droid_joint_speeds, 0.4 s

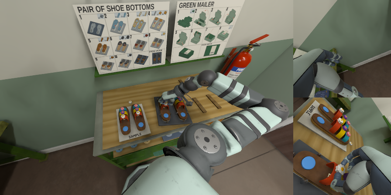R joints 90 115 102 131 61 -20 -104, 306 -379 966, 2 1 -100, 78 63 2, 10, tips 14 23 91, 15 54 92, 5 37 56, -9 35 50. L joints 157 -10 -54 118 -50 -14 -13, 448 356 1106, 0 0 -100, -100 0 0, 81, tips 13 10 103, 18 -89 104, 3 -89 105, -11 -90 102. Torso joints 723. Base. Head -41 49. Camera 111 -53 1453, 49 -43 -76, -66 -75 0

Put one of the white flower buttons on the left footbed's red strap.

[0.00, 0.00, 0.00, 0.00, 0.00, 0.00, 0.00, 0.76, 0.000, -0.014, 0.001, -0.003, 0.017, 0.001, 0.000, 0.000, 0.010, 0.000, -0.002, 0.007, 0.00, 0.00, 0.00, 0.00, 0.00, 0.00, 0.00, 0.00, 0.000, 0.000, 0.000, 0.000, 0.000, 0.000, 0.000, 0.000, 0.000, 0.000, 0.000, 0.000, 0.000, 0.000, 0.000, 0.000, 0.00, 0.00]
